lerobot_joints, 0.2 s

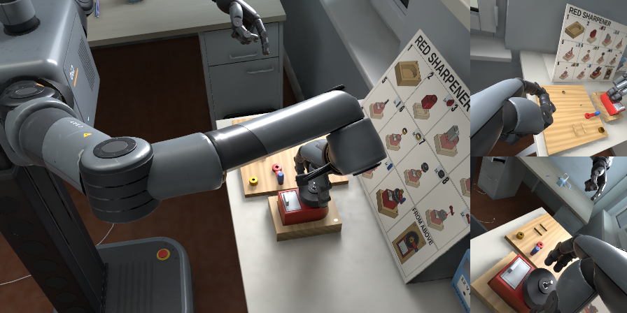R joints 88 76 -89 86 142 -74 -83, 565 -268 978, 1 1 -100, -17 98 1, 66, tips 17 5 124, 27 88 124, 6 88 124, -13 40 66. L joints 39 92 -40 117 -59 44 -134, 472 112 1066, -27 -77 -58, -94 7 35, 0, tips 35 -77 94, 29 -110 121, 6 -40 65, -13 -37 60. Torso joints 623. Base. Camera 389 -865 1690, 3 70 -71, 99 -12 -7
{"right_j1.pos": 88.3, "right_j2.pos": 76.5, "right_j3.pos": -89.2, "right_j4.pos": 85.8, "right_j5.pos": 142.1, "right_j6.pos": -73.7, "right_j7.pos": -83.2, "right_grip.pos": 69, "right_thumb_x.pos": 16.7, "right_thumb_y.pos": 5.2, "right_thumb_z.pos": 123.6, "right_index_x.pos": 27.3, "right_index_y.pos": 87.7, "right_index_z.pos": 124.5, "right_middle_x.pos": 5.6, "right_middle_y.pos": 88.1, "right_middle_z.pos": 124.2, "right_ring_x.pos": -13.1, "right_ring_y.pos": 40.2, "right_ring_z.pos": 66.2, "left_j1.pos": 39.5, "left_j2.pos": 92.1, "left_j3.pos": -39.6, "left_j4.pos": 116.8, "left_j5.pos": -58.5, "left_j6.pos": 44.4, "left_j7.pos": -133.9, "left_grip.pos": 0, "left_thumb_x.pos": 35.5, "left_thumb_y.pos": -77.5, "left_thumb_z.pos": 94.3, "left_index_x.pos": 29.5, "left_index_y.pos": -109.6, "left_index_z.pos": 120.9, "left_middle_x.pos": 5.6, "left_middle_y.pos": -39.9, "left_middle_z.pos": 64.7, "left_ring_x.pos": -13.0, "left_ring_y.pos": -37.4, "left_ring_z.pos": 59.7, "t1.pos": 623.4, "forward.pos": 0.0, "left.pos": 0.0, "turn_left.pos": 0.0}

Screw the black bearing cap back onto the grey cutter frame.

{"right_j1.pos": 87.1, "right_j2.pos": 66.4, "right_j3.pos": -85.8, "right_j4.pos": 74.3, "right_j5.pos": 139.4, "right_j6.pos": -92.7, "right_j7.pos": -103.8, "right_grip.pos": 69, "right_thumb_x.pos": 16.8, "right_thumb_y.pos": 5.0, "right_thumb_z.pos": 123.6, "right_index_x.pos": 26.9, "right_index_y.pos": 87.9, "right_index_z.pos": 124.4, "right_middle_x.pos": 5.6, "right_middle_y.pos": 88.3, "right_middle_z.pos": 124.3, "right_ring_x.pos": -13.3, "right_ring_y.pos": 40.6, "right_ring_z.pos": 66.3, "left_j1.pos": 39.5, "left_j2.pos": 92.2, "left_j3.pos": -39.5, "left_j4.pos": 116.8, "left_j5.pos": -58.4, "left_j6.pos": 44.5, "left_j7.pos": -134.0, "left_grip.pos": 0, "left_thumb_x.pos": 35.5, "left_thumb_y.pos": -77.4, "left_thumb_z.pos": 94.3, "left_index_x.pos": 29.5, "left_index_y.pos": -109.4, "left_index_z.pos": 121.4, "left_middle_x.pos": 5.6, "left_middle_y.pos": -39.9, "left_middle_z.pos": 64.6, "left_ring_x.pos": -12.8, "left_ring_y.pos": -37.5, "left_ring_z.pos": 59.6, "t1.pos": 623.2, "forward.pos": 0.0, "left.pos": 0.0, "turn_left.pos": 0.0}
